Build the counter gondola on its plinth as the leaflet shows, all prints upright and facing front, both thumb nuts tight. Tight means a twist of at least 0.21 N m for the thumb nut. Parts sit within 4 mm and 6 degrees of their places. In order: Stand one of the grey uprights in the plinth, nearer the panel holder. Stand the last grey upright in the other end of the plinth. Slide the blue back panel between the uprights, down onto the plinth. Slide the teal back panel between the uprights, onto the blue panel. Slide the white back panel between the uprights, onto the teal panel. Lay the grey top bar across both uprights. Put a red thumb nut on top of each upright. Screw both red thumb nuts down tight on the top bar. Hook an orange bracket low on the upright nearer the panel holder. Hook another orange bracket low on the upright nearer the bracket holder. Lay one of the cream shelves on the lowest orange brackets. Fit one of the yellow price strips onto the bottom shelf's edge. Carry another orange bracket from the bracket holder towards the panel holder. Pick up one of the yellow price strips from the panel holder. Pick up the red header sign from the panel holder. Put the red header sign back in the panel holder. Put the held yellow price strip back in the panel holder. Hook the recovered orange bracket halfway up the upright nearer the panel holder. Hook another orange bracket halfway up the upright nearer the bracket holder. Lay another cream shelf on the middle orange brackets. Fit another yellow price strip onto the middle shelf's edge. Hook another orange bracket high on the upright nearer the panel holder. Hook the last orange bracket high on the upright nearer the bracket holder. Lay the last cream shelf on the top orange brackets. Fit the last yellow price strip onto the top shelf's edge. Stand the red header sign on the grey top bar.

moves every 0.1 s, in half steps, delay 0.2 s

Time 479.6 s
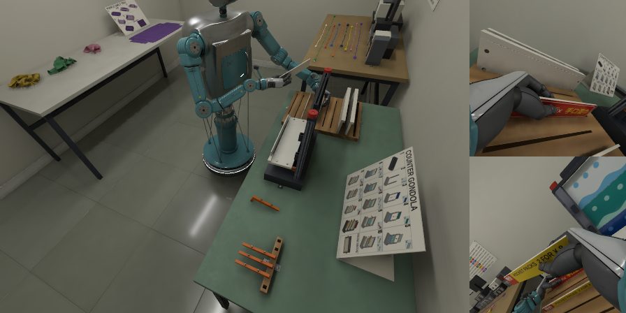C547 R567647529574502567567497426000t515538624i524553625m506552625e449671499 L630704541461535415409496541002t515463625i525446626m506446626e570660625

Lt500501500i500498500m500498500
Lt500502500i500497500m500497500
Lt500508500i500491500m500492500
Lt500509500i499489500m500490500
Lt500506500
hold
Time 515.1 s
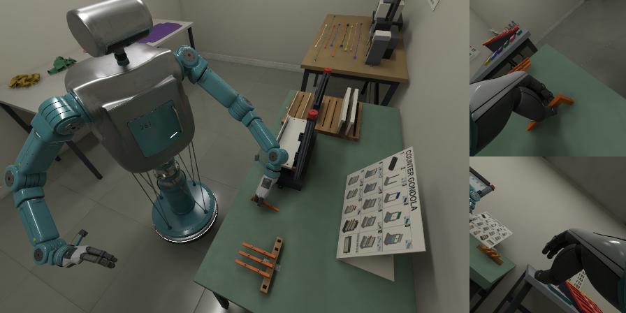C547 R391677302584550478548413487038t515520624i524573625m507573625e305643366 L516710375491600504541500591005t514463624i523444625m506443625e500642453

L500482500
L500484500
L502490501
hold
hold
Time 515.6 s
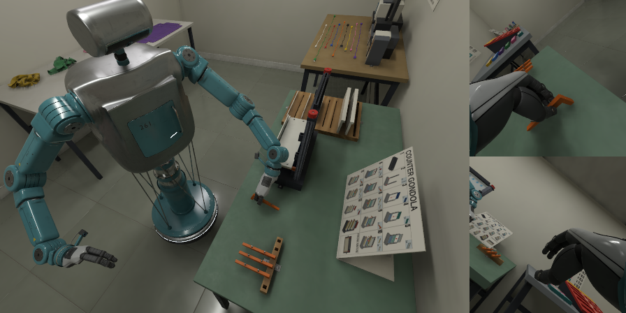C547 R391677302584550478548413487038t515520624i524573625m507573625e305643366 L516706375491600504541500591005t514463624i523444625m506443625e502641454

hold
L498500499500496500500
L498500499500490500500
L500500500500482500500
L500500500500474500500
L502500501498470499500e507504533
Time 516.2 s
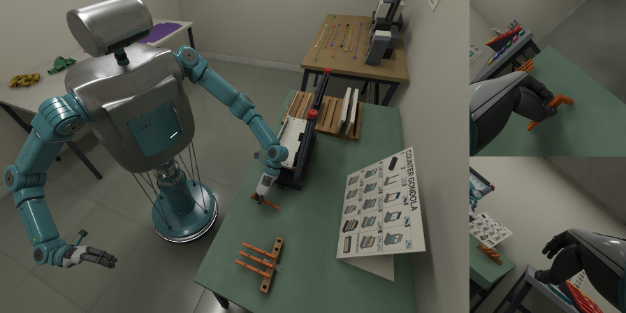C547 R391677302584550478548413487038t515520624i524573625m507573625e305643366 L516706375491600504536500593005t514463624i523444625m506443625e502642457

L500500500498470499500
L500500500500470500500
L500500500500468500500
L499502502500468500500
L499500502500470500500
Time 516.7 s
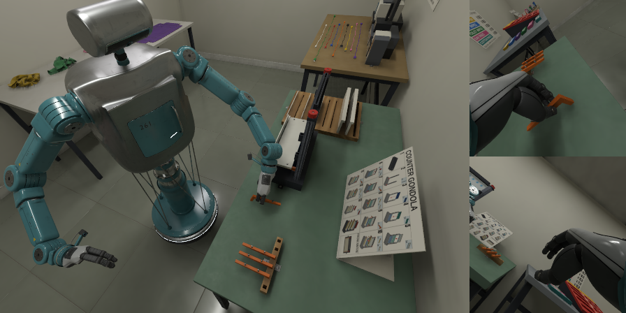C547 R391677302584550478548413487038t515520624i524573625m507573625e305643366 L516706375491600501510500600005t514463624i523444625m506443625e502643464

L499502502500470500500
L500500500498468499500
L500500500500468500500
L500500500500470500500
L500502500500470500500t504483494i498511496m499509496
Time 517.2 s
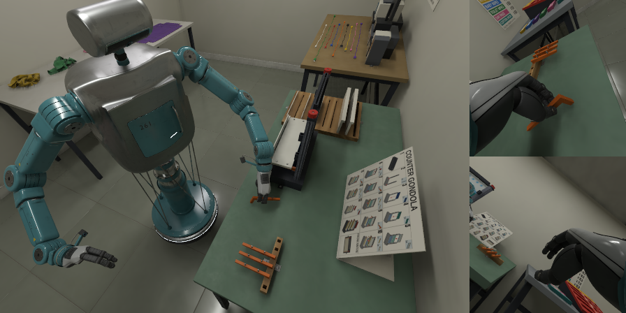C547 R391677302584550478548413487038t515520624i524573625m507573625e305643366 L516706375491600498480501598005t514463624i523444625m506443625e500646469

L500500500500468500500
L498500499500468500500
L498500499500470500500
L500502500500470500500
L499502502500468500500
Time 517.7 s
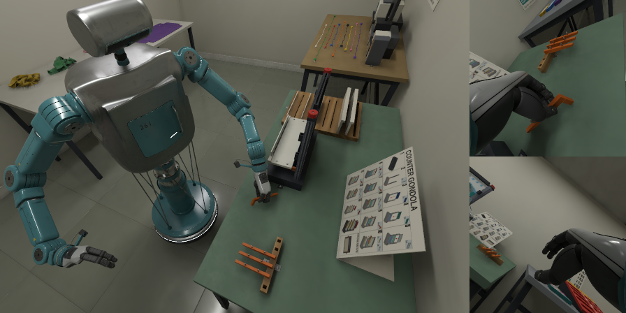C547 R391677302584550478548413487038t515520624i524573625m507573625e305643366 L516707375492600495451500587005t515464624i524444626m506444625e496650470

L499500502500468500500
L498500499500470500500
L500500500501470498500
L498502499501470498500
L500500500500468500500
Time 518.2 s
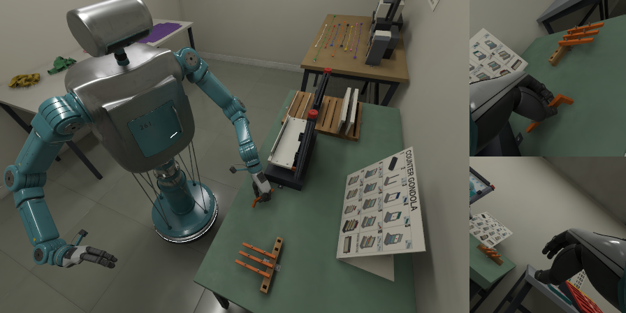C547 R391677302584550478548413487038t515520624i524573625m507573625e305643366 L516707375493600493430500572005t515464624i524444626m506444625e490655468

L500500500500468500500e483510483
L497502501500470500500
L500502500500470500500
L498502499500470500500
L500500500503468499500t502483494m500508496
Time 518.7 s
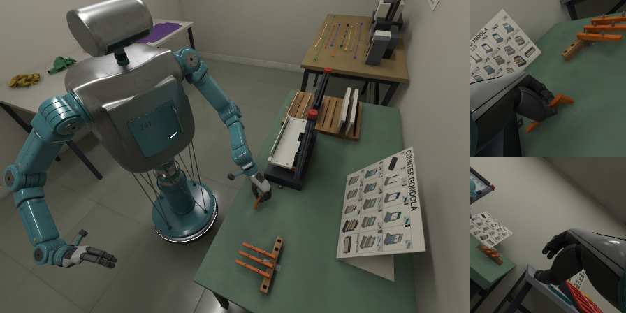C547 R391677302584550478548413487038t515520624i524573625m507573625e305643366 L516707375495599491413500549005t515464624i524444626m506444625e485658464

L499500502503468499500
L498500499500470500500
L498500499500470500500
L500500500500470500500
L500500500501470498500
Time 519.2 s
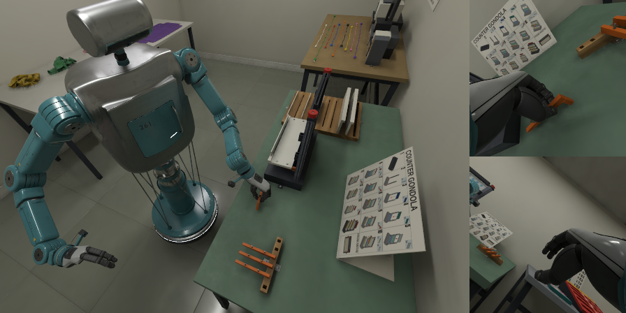C547 R391677302584550478548413487038t515520624i524573625m507573625e305643366 L516707375498600491402500519005t515464624i524445626m506444625e479660457

L500500500501468498500
L499500497500468500500
L498502499500470500500e491494469
L500502500500470500500
L500500500500468500500
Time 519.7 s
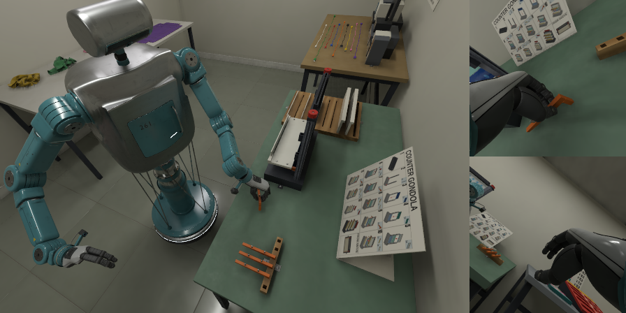C547 R391677302584550478548413487038t515520624i524573625m507573625e305643366 L516707375501600490400500493005t515464624i524445626m506444625e475660449

L498500499500468500500
L498500499501470498500
L500500500502470501500
L500500500502470501500
L500500500500470500500e499482468
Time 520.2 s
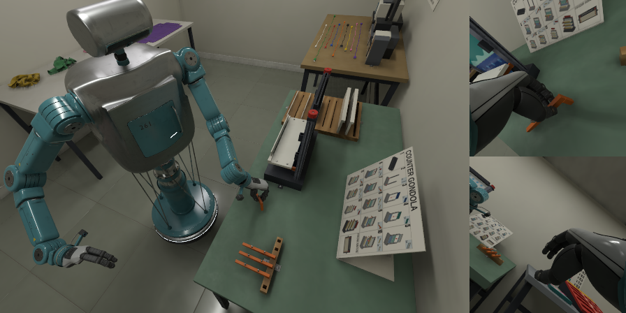C547 R391677302584550478548413487038t515520624i524573625m507573625e305643366 L516708375504600491406500465005t515464624i524445626m506444625e472657440

L498500499500468500500e510478469
L498502499500468500500
L500500500500470500500e510474469
L500500500500474500500
L502500501500480500500e513476477
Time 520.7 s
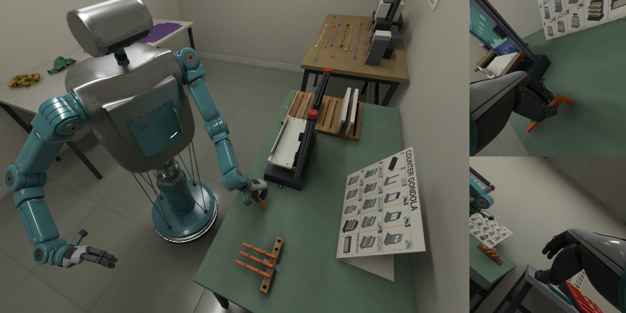C547 R391677302584550478548413487038t515520624i524573625m507573625e305643366 L516708375506600492421500439005t515464624i524445626m506444625e473652432

L500500500500486500500
L502498501500490500500
hold
hold
hold
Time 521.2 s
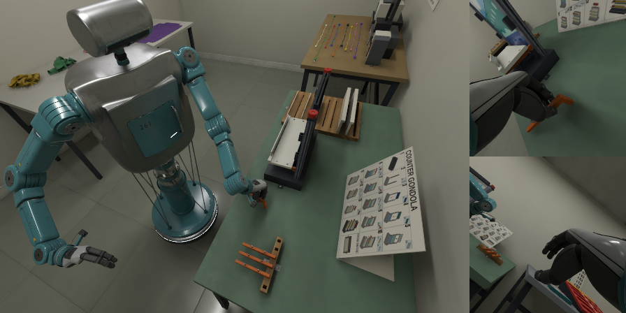C547 R391677302584550478548413487038t515520624i524573625m507573625e305643366 L516708375507600493431500428005t515464624i524445626m506444625e474648428

L504502495e509488493
L512504490501500498500e511480483
L519504484501500496500e508470473
L520508482501500496500e502466467
L513508488e499472474
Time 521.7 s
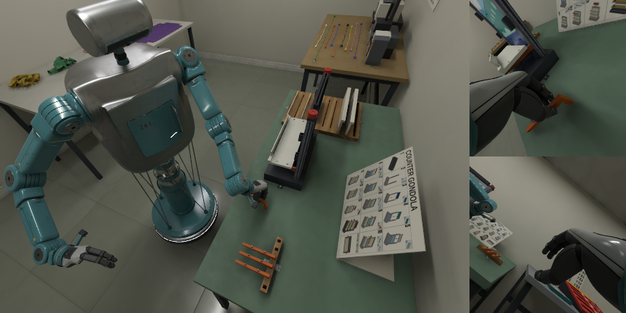C547 R391677302584550478548413487038t515520624i524573625m507573625e305643366 L519709373508600494431501428005t515464624i524445626m506444625e476644425

L506508496499500497500e499484487
L503504499e498492495
Le499498497
hold
hold
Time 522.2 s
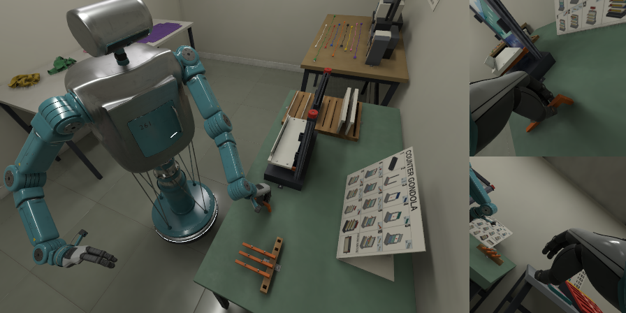C547 R391677302584550478548413487038t515520624i524573625m507573625e305643366 L521710371510599494431503428005t515464624i524445626m506444625e476640421

Rt501504500i500498500m500497500 L500502500t501487496i498509497m500506497
Rt501507500i500492500m500495500 Lt500496499i499503499m500502499
Ri500490500m500495500 Lt500501500i500499500m500499500
Rt500505500i500495500m500495500 Lt500501500i500498500m500499500
Rt500504500i500496500m500495500 Lt500501500i500498500m500498500
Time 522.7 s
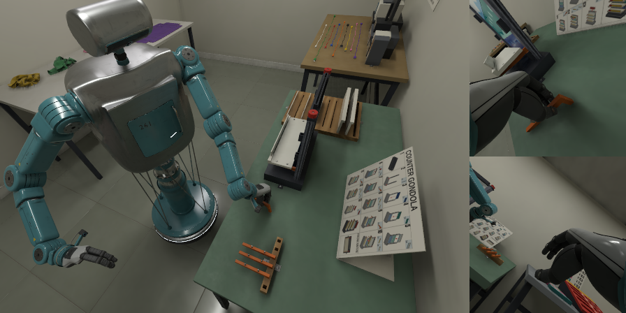C547 R391677302584550478548413487029t515525624i524568625m507569625e305643366 L521710371510599494431503428006t515465624i523444626m506443625e476640421

Rt500501500i499500500m500498500 Lt500502500i500498500m500498500
Rt500504499i499497499m500498499 Lt500505500i500493500m500494500
Rt500502500i500499500m500498500 Lt501508500i500490500m500492500
Rt500504499i500498500m500497499 Lt501506500i500492500
Rt501509497i500496499m499495498
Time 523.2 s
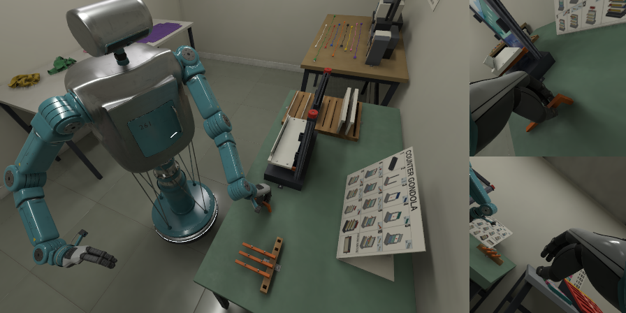C547 R391677302584550478548413487018t516530624i523562625m507564625e305643366 L521710371510599494431502428019t515470625i523437626m506437625e475640421

Rt499500500i500501500m500500501
Rt499497501m500502501 Lm500499500
L500498500
R499502504499502504500m500501500 L500486500
R495506509496504509500 L500472500e524504516
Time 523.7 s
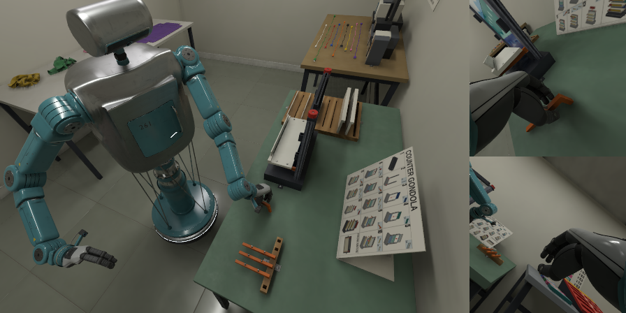C547 R391677302584550478548413487017t515531624i524563625m506563625e305643366 L521710371510599494431502428026t515474624i523432626m506433625e476640421

R491510518494506517500 L500454500e536500522
R486514525491508522500 L502446501502502501500e536496522
R484518530489510528500 L501454503502510501500
R483522532489512530500 L501468503502516501500
R483522534488512532500 L503474503501526503500
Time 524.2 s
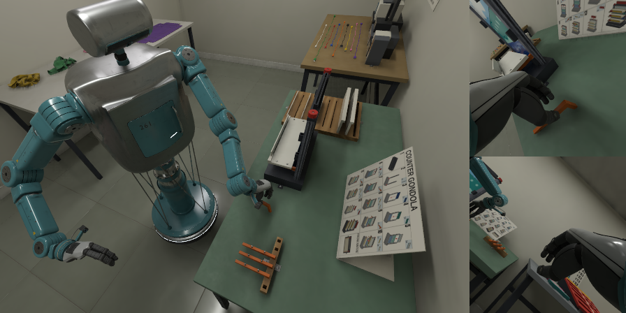C547 R388681307573562470561422489017t515531624i524563625m506563625e300639372 L521699371510599494428503430026t515474624i523432626m506433625e483641427

R483522534486512531500 L504474506501532503500
R483520534486512531500 L505472510502536501500
R483522534487512534500 L504470512502538501500
R483522534487512534500 L505468515504538501500
R485524535488512532500 L506468519504538501500
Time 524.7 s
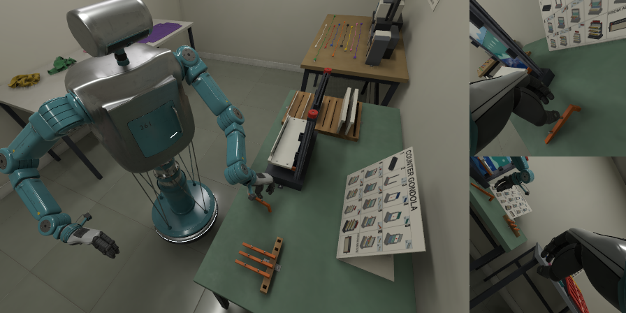C547 R383686314551574455579439489018t515531624i524563625m506563625e294633383 L521693373507599493413503451026t515474624i523432626m506432625e491643438

R485524535488514532500 L505466521502538501500
R483524534488514532500 L504464523502538501500e540486554
R483522534488512532500 L505464526504538500500e540480554
R483524534488512532500 L505462527504538500500
R485526533488512532500 L505462527504538501500
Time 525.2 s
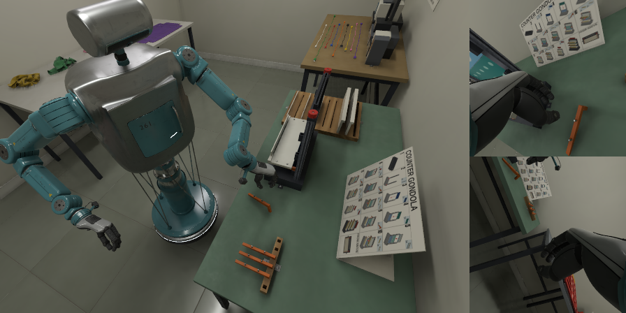C547 R376693324519578440593466484018t515531624i524563625m506563625e292630392 L522682379505600494401504488026t515474624i523432626m506432625e501641452

R485526533488512532500 L506460530504538501500
R486524531488512532500 L505458532504538501500
R485520528489510528500 L504458534504538501500
R489518524491508522500 L506458534504538501500
R490514520493508519500 L506458534504538501500
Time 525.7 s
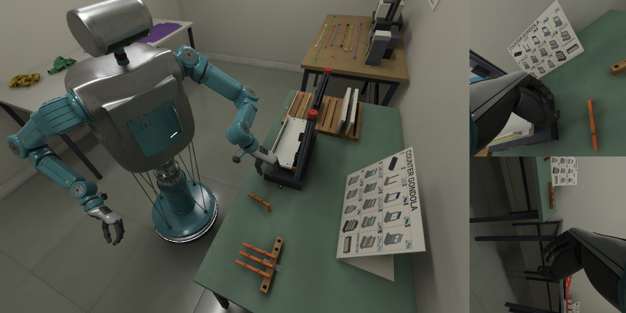C547 R371700331490571431597491477018t515531624i524563625m506563625e296634402 L523672388502600496403503524026t515474624i523432626m506432625e509635468

R493510512495506513500 L504458534504536501500
R497506507497502507500 L504456534504536501500
R499504504 L503456531502536501500
L504460529502534501500
L504468523504528501500
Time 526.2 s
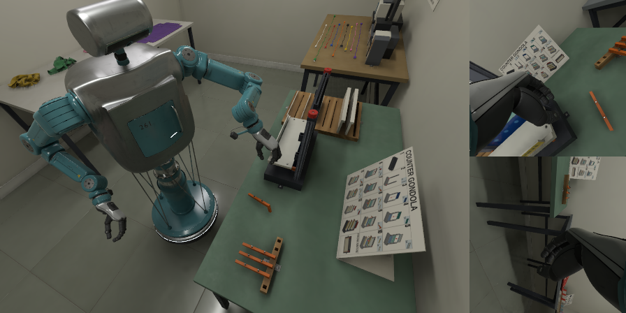C547 R369702334480567428596500473018t515531624i524563625m506563625e299636407 L524661396501600498415502553026t515474624i523432626m506432625e513626483

L504474519502522501500
L502482511501516503500
L501490509501508503500
L500496504500504500500
hold
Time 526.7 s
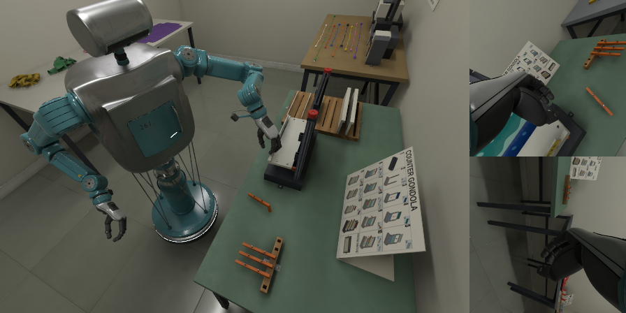C547 R369702335480567428596500473018t515531624i524563625m506563625e299636407 L525654401500600500428500570026t515474624i523432626m506432625e514620491

hold
hold
B500501505
B501502513
B503504522
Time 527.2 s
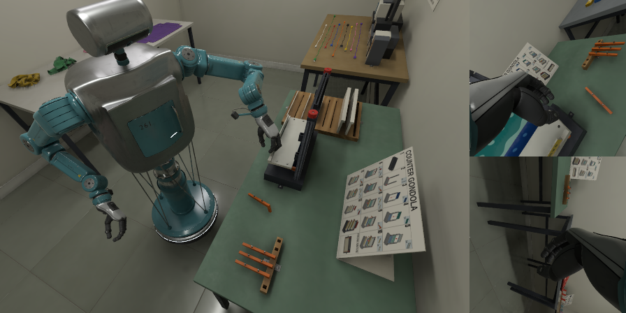C547 R369702334481567428596500474018t515531624i524563625m506563625e299636406 L525654402500600500429500570026t515474624i523432626m506432625e514620492

B504506531
B505507540
B505508547
B506509554
B507511561
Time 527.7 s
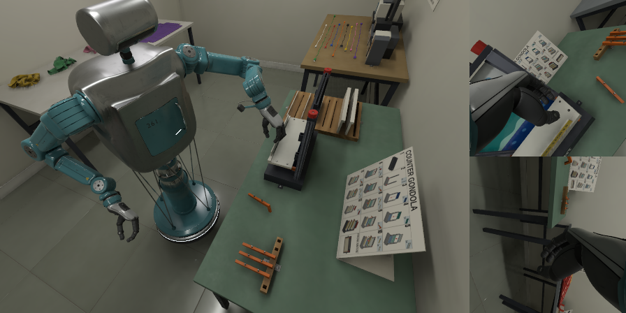C547 R387702333490567426599500487018t515531624i524563625m506563625e308636396 L533654421500600500420500560026t515474624i523432626m506432625e510620508

B507512567
B508512571
B508513574
B508513576
B508514578
